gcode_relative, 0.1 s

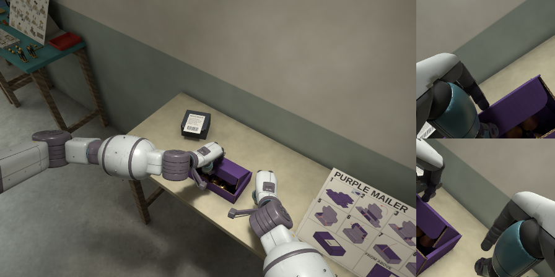R 737 -177 975, 31 16 -94, 84 41 35, 6, tips 21 39 153, 24 76 155, 9 55 93. L 752 26 929, 33 0 -94, -94 -1 -33, 13, tips 22 -34 153, 23 -80 154, 8 -54 87. Base. Camera 224 -346 1809, 52 41 -75, 64 -76 3

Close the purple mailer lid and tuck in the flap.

T1 G91 G1 X-0.4 Y-0.1 Z0.6 A0.0 B0.0 C0.0 S5.3
T2 G91 G1 X0.0 Y0.0 Z0.0 A0.0 B0.0 C0.0 S0.0
